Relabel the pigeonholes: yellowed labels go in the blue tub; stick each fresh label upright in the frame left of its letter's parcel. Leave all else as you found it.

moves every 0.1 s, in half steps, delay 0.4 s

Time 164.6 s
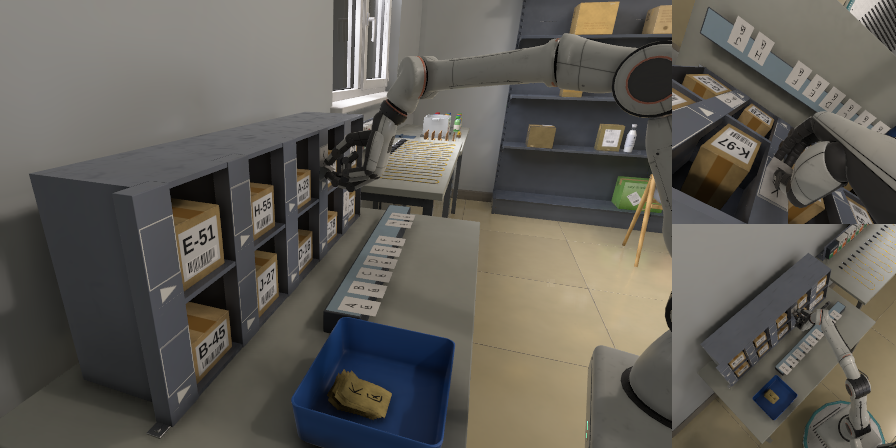C521 R500557498412534532530594484019t521552673i534593678m509594678r486557594l470556585e619500406

R496500502t500476504
R495500503t501478504
Rt501479503
hold
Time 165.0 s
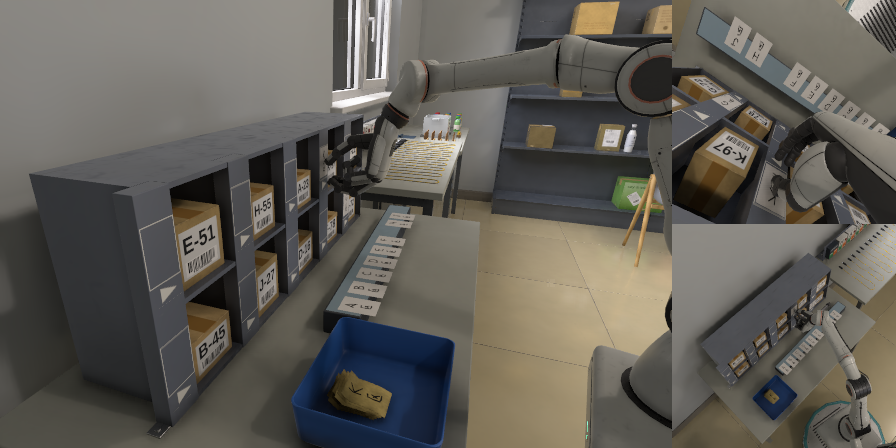C521 R501558498412534532530594484029t521543675i534593678m509594678r486557594l470556585e620500406

R490494503
Rt501482503
R492498502
R502506499t500483503
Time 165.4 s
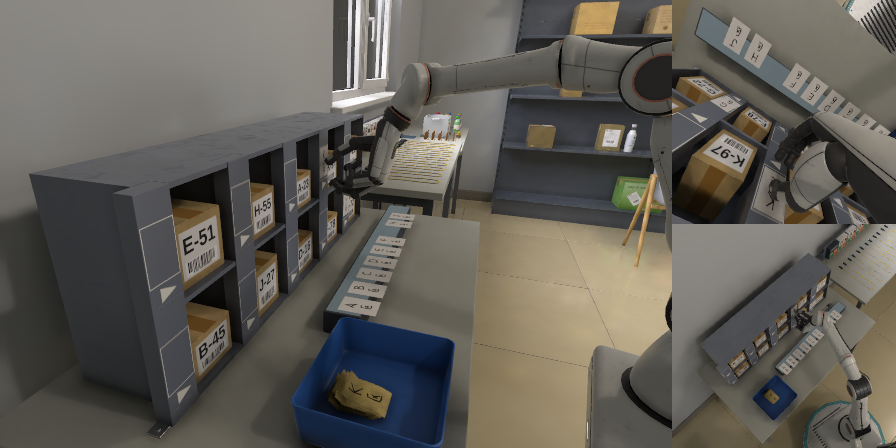C521 R501559498411533532529594484033t521538676i534593678m509593678r486557594l470556585e620499406

R510516497t500484502
R512526507t500488501
R508534516t500495500
R493522517t501503499
R478508509t501507499
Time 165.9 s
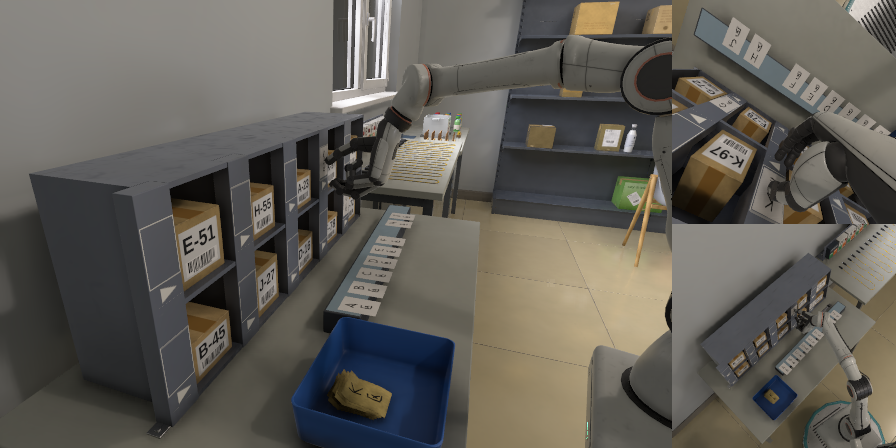C521 R502560497411533532529594484040t522531679i534593678m509593678r486557594l470556585e622499405

R481502485t502509499
R488508466t502509500
R485506478t501508499
R483498497t500506499
